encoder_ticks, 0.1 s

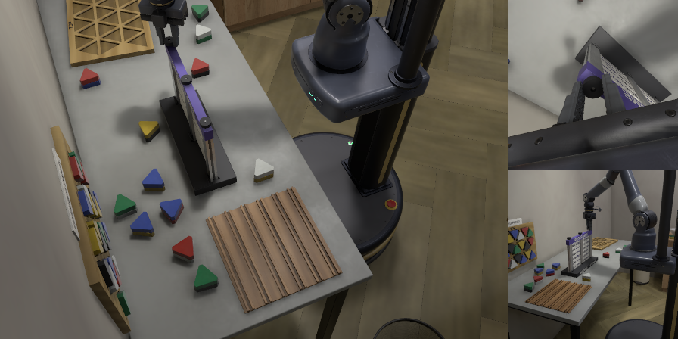R joints 20 35 86 0 59 -76, 490 -153 258, 0 0 -100, -83 56 0, 26. Torso joints 587. Base. Camera 676 913 1167, -21 -53 -82, -93 38 -1
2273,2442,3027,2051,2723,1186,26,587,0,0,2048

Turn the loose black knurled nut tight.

2274,2443,3024,2053,2730,1497,0,587,0,0,2048
